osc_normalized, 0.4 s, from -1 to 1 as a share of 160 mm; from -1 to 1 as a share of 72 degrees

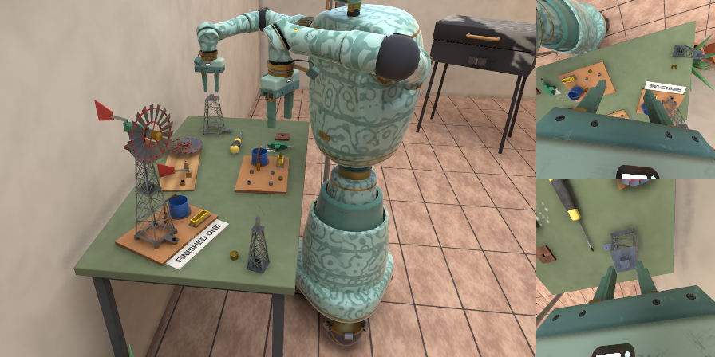R 365 -489 186, -1 0 -100, 81 -58 0, 34. L 422 156 306, 0 0 -100, 89 45 0, 67. Base. Camera 939 1034 729, -41 -75 -51, -88 48 0

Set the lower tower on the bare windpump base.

[0.003, 0.013, -0.126, -0.003, -0.005, -0.007, 0.38, 0.000, 0.000, 0.000, 0.000, 0.000, 0.000, -0.22, 0.000, 0.000, 0.000]
